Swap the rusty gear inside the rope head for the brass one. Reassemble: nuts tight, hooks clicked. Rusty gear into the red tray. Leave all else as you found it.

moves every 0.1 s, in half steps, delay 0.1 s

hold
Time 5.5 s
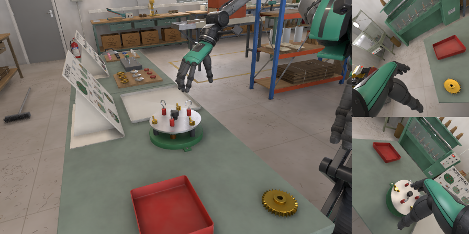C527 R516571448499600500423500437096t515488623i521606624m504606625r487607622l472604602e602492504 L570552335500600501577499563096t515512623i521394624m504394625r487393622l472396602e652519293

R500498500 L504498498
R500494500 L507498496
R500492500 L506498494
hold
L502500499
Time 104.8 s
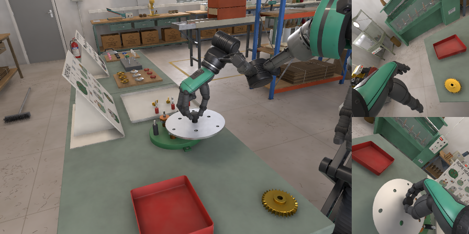C527 R514585412500600501406500466019t515529624i524563625m505564625r490542556l478541551e578577482 L571552334501600501577499563096t515512623i521394624m504394625r487393622l472396602e653519293

R552560415498482501500
R543570431498482501500
R529576453500482500500
R514566476499486498500t501521493m501490495r500501500
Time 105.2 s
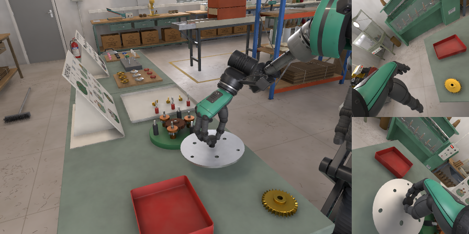C527 R523598396500600500411500454019t515529624i524563625m505564625r490542556l478541551e580581479 L571552334501600501577499563096t515512623i521394624m504394625r487393622l472396602e653519293

R505548493
R502526499498498501500
R501514502
R500508500t501511497i499494498m500495498
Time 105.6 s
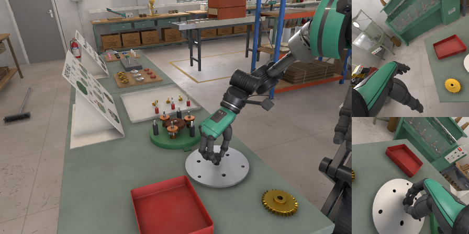C527 R524608394500600500413500450020t515529624i524563625m507564625r490543556l478541551e582582480 L571552334501600501577499563096t515512623i521394624m504394625r487393622l472396602e653519293

Rt501500500i499500500m499500500
Rt500499500i500501500m500501500
R501500502t500499500i500502500m500502500
Rt500499500i500502500m500502500
Rt500498500i500503500m500503500
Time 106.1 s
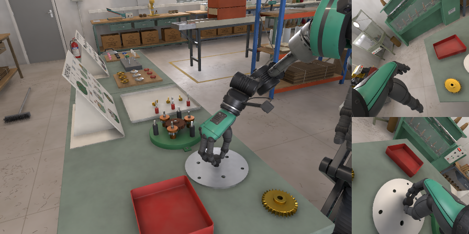C527 R524609394500600500413500450025t515526624i524565625m506567625r490543556l478541551e583583480 L571552334500600501577499563096t515512623i521394624m504394625r487393622l472396602e653519293

Rt500492500i500509500m500508500r500499502l500499501
Rt500493500m500507500r500498506l501498505
Rr500500505l500499504
Ri499501500r500499503l500499502
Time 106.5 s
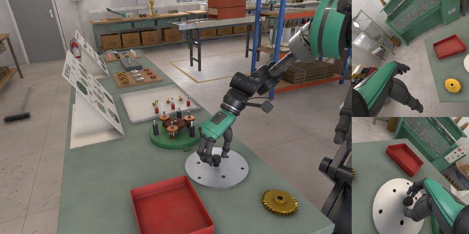C527 R524609394500600500413500450039t515520624i524574625m506574625r490541561l478540555e583583480 L571552334500600501577499563096t515512623i521394624m504394625r487393622l472396602e653519293

Rr500500502l500500502
Rr500500502
Rr500500502
Rr500500502l500500502
Rr500500502
R500494500t500498500i500502500m500502500r500500502
R500482500r500499501l501500501
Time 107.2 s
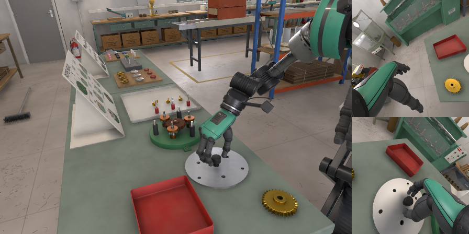C527 R524609394500600500413500450040t515519624i523574625m506574625r490541565l478540558e583583480 L571552334500600501577499563096t515512623i521394624m504394625r487393622l472396602e653519293

R500472500i500502500r500499501
R500464500
R500470500
R502482499
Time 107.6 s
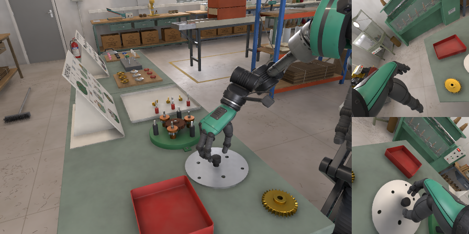C527 R524603394500600500413500450044t514517624i523576625m506576625r490540566l479539559e581582479 L571552334500600501577499563096t515512623i521394624m504394625r487393622l472396602e653519293

hold
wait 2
Ri500502500m500499500
Rt501493502i499509502m499491497
Rt500483501i495519501m499475480
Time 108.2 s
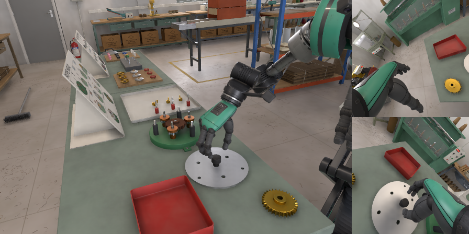C527 R525602394500600500413500450044t514517624i523576625m506576625r490540566l479540559e580582479 L571552334500600501577499563096t515512623i521394624m504394625r487393622l472396602e653519293

Rt501476499i495523499m500469459
Rt500478497i494519496m501479460
Ri496511497m501493475
Rm501500489
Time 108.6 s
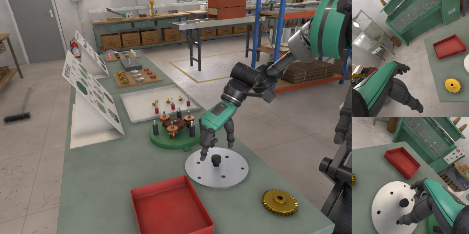C527 R525602394500600500413500450067t515491624i517603624m506543582r490540566l479540559e580582479 L571552334500600501577499563096t515512623i521394624m504394625r487393622l472396602e653519293

Ri499501500m500500495
Rm500500497
R497498504500502500500t500509502i499497501m500500498
R490490515500510500500t500515502i499492502
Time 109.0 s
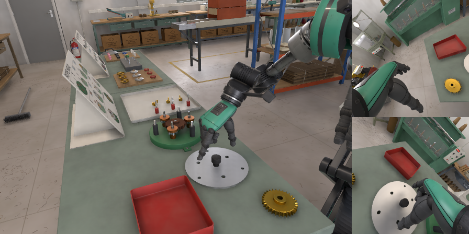C527 R525602394500600500413500450072t515488623i516606624m506543575r490540566l479540559e580582479 L571552334500600501577499563096t515512623i521394624m504394625r487393622l472396602e653519293

R479482532500520500500t501515499i500489501
R463478554500524500500t500512494i500488501
R452476571500524500500t500510487i500489494
R444476585500522500500t501510485i500489488
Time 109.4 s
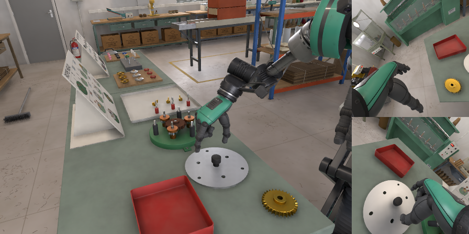C527 R519598402500600500407500462046t515507621i515592625m506544574r490540566l479540559e581580481 L572552334500600501577499563096t515512623i521394624m504394625r487393622l472396602e653519293

R439478590500522500500t500505491i501489483
R437480593502520499500t500503496i501495494
R437480593502520499500t500507497i500498503m500500499r500500499l500500499
R437480593501518502500t500502498i500499498m499500500r500500499l500499500
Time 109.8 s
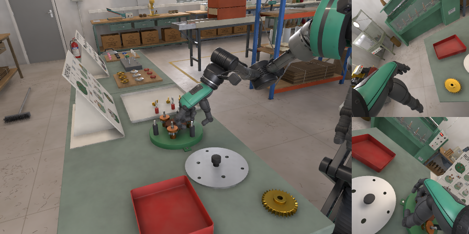C527 R508594418500600499403500475032t516514609i516579611m506544574r490540566l479540559e582579485 L572552334500600501577499563096t515512623i521394624m504394625r487393622l472396602e653519293

R437484593501520502500t500501501i500497497m500500499
R435486594501522502500t500506499i501491493m500500497r500501498l500500498
R439488592501524502500t500499499i500501498m500500501r500500501l500500501e488482511
R446494581501528502500t501503498i500500502m500500501r500500499l501500500
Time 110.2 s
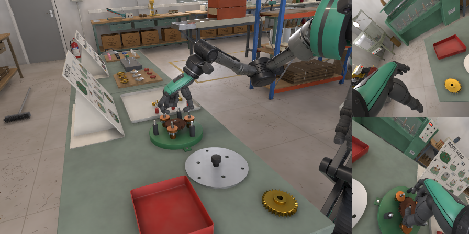C527 R493591440500600499400500491023t516520608i516573609m506544572r490541564l478539558e582575488 L572552334500600501577499563096t515512623i521394624m504394625r487393622l472396602e653519293

R456504565502530499500t500495500i499505500m500500502r500500502l501500502
R472512540502520499500i500502498r500500501
R485518519
R495516507t500499500
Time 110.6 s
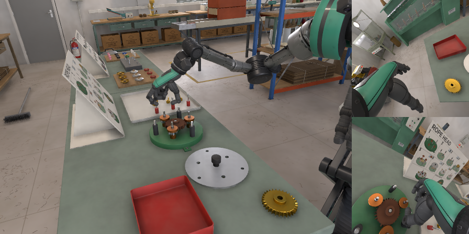C527 R486592451501600500400501506028t516517607i516577608m506543574r490540566l479539560e580574488 L571552334500600501577499563096t515512623i521394624m504394625r487393622l472396602e653519293

R497512504501500502500
R498506501
hold
R500500500
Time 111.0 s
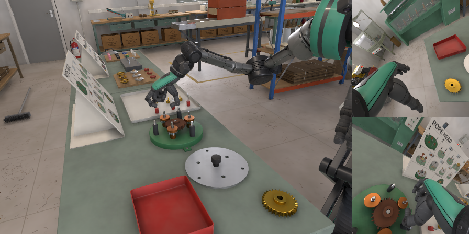C527 R485594452500600500400500507029t516516607i516578607m506543574r490540566l479539560e580575488 L571552334500600501577499563096t515512623i521394624m504394625r487393622l472396602e653519293

hold
R500504500
R502526499
R502548499
R502552499
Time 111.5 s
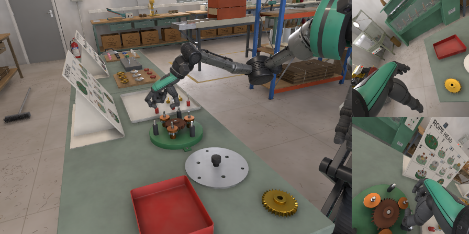C527 R485596452500600500400500507029t516516607i516578607m506543574r490540566l479539560e581575487 L572552334500600501577499563096t515512623i521394624m504394625r487393622l472396602e653519293

R499540498
R500526500
R500514500
hold
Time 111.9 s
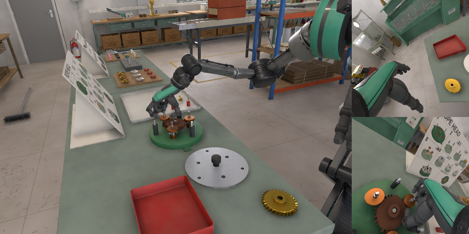C527 R485605452500600500400500507029t516516607i516578607m506543574r490540566l479539560e584578487 L571552334500600501577499563096t515512623i521394624m504394625r487393622l472396602e653519293

hold
hold
Rt501506499i501494500
Rt501512499i501489500
Ri501488500
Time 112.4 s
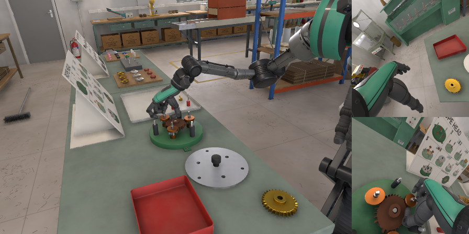C527 R485606452500600500400500507028t516517607i516577607m506543574r490540566l479539560e584578487 L571552334500600501577499563096t515512623i521394624m504394625r487393622l472396602e653519293

Rt500501500i500500499r500500499l500500499
Rt500503499i500498498m500500497r500500497l500500498
Rt500506497i501494496l500500497
Rm500500497r500500497
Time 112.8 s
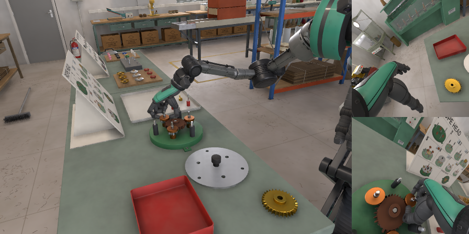C527 R485606452500600500400500507019t517523606i517571607m506544573r490540564l479539558e584578487 L571552334500600501577499563096t515512623i521394624m504394625r487393622l472396602e653519293

R500500500t501509497i501491497m500500497r500500497l501501497
Rt501509498m500500497r500500497
Rm500500497r500500497l501501498
Rm500500497r500500497l500500498
R500496500
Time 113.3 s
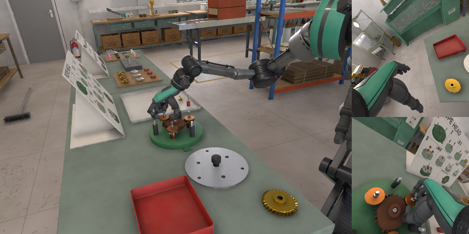C527 R485606452500600500400500507019t517524606i517571607m506544568r490540561l479540555e584578487 L572552334500600501577499563096t515512623i521394624m504394625r487393622l472396602e653519293

R502486499m500500497r500501497l500500498
R502474499
R500464500m500500497l500501498
R500452500
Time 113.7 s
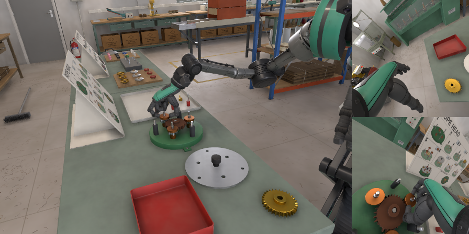C527 R485603452500600500400500507019t517524607i517571607m506544565r490541557l479540552e583577487 L571552334500600501577499563096t515512623i521394624m504394625r487393622l472396602e653519293

R500442500m500501498r499501499l500501499
R523452513
R558478535
R576502543r500502499
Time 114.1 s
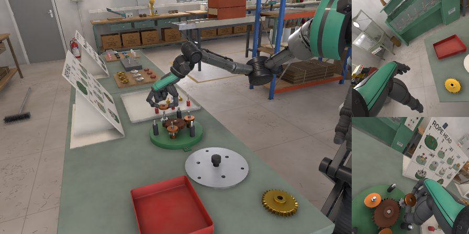C527 R486593452500600500400500507019t517524607i517571607m506545563r490542556l478541551e582576488 L571552334501600501577499563096t515512623i521394624m504394625r487393622l472396602e653519293

R569508540
R543512529
R513520520
R497520511e507498505
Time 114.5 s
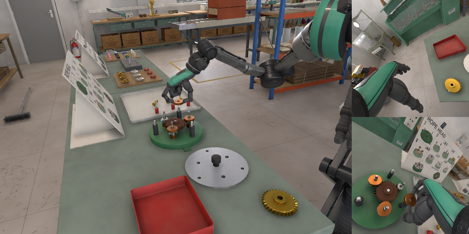C527 R499594460499600500400499507019t517524607i517571607m506545562r490543556l478541551e595581490 L572552334500600501577499563096t515512623i521394624m504394625r487393622l472396602e653519293

R494512506
R497504504
hold
hold
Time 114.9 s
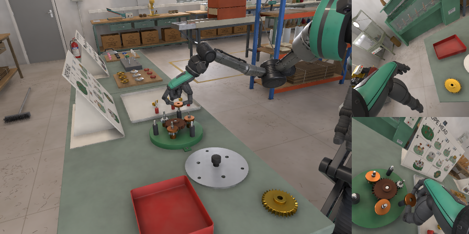C527 R498597462500600500400500507019t517524607i517571607m506545562r490543556l478541551e596580491 L571552334501600501577499563096t515512623i521394624m504394625r487393622l472396602e653519293

hold
R500502500
R500506500
R502512499
R502514499
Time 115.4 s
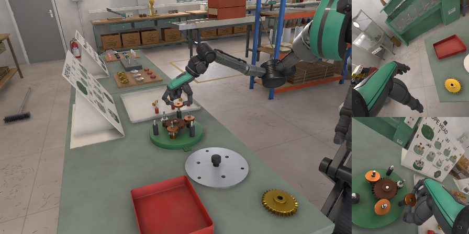C527 R498598462500600500400500507019t517524607i517571607m506545562r490543556l478541551e596581491 L571552334500600501577499563096t515512623i521394624m504394625r487393622l472396602e653519293

R500520500
R500522500
R500518500
R500510500t500507497i501493498
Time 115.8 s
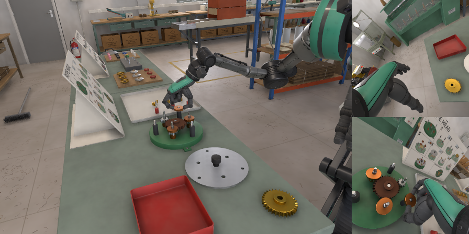C527 R498602462500600500400500507019t517524607i517571607m506545562r490543556l478541551e598582490 L571552334500600501577499563096t515512623i521394624m504394625r487393622l472396602e653519293

R500504500t500502499i500498499
Rt500499500i500501500
hold
Rt500498500i500502500
Rt500497500i500502500
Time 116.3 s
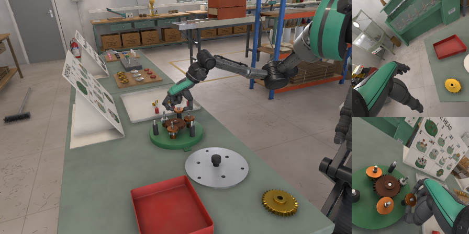C527 R498603462500600500400500507021t517522606i517573607m506545562r490543556l478541551e598582490 L572552334500600501577499563096t515512623i521394624m504394625r487393622l472396602e653519293

Rt499496500i499503500
Rm500499502r500499502l500499502
Ri500501500m500499506r500498504l500499503
Rm500500507r500496505
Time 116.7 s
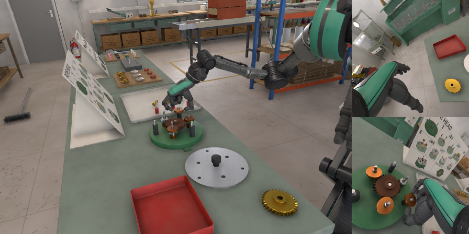C527 R498603462500600500400500507026t516518606i516575607m506544565r490542558l478540553e598582490 L571552334500600501577499563096t515512623i521394624m504394625r487393622l472396602e653519293

Rm500500506r500499506l501499505
Rm500500506r500500504
Rr500501503l500500503
R500496500t500498500i500502500m500500503r500500502l500500502
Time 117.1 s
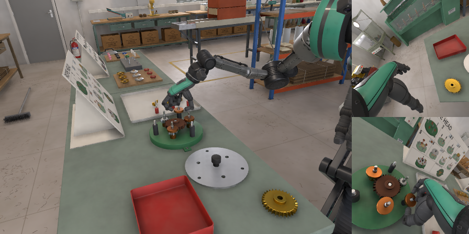C527 R498603462500600500400500507026t516518606i516575607m506544572r490541563l479539557e598582490 L571552334500600501577499563096t515512623i521394624m504394625r487393622l472396602e653519293

R500480500r500500502
R504462495500502500500
R523452467500514500500t500499500l501500501
R541452437500526500500
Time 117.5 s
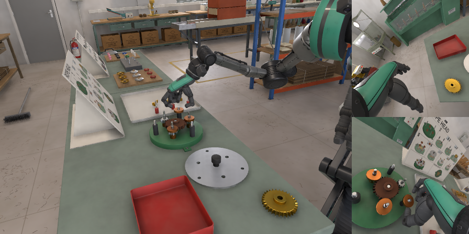C527 R500597459500600500401500510029t516517607i516577607m506544574r490541565l479539559e596581490 L571552334500600501577499563096t515512623i521394624m504394625r487393622l472396602e653519293

R549460423500530500500
R544472431500528500500r500499501
R526492461499518498500
R506510490
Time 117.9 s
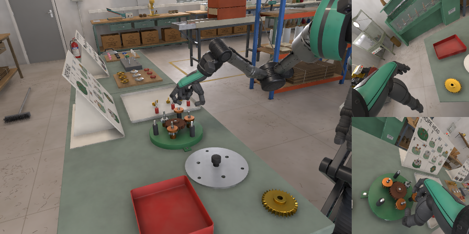C527 R508592447499600500404499527029t516516607i516577607m506544574r490540566l479539559e593582487 L572552334500600501577499563096t515512623i521394624m504394625r487393622l472396602e653519293

R497518506e507498505
R497514506
R497506504
hold
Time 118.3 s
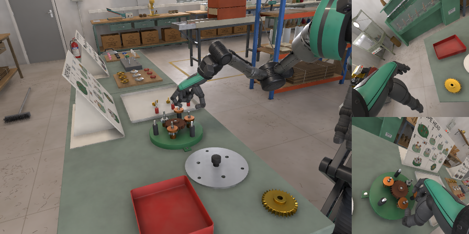C527 R508594447500600500404500529029t516516607i516577607m506544574r490540566l479539559e593582488 L571552334500600501577499563096t515512623i521394624m504394625r487393622l472396602e653519293

hold
hold
R503524501
R503548501
R503554501
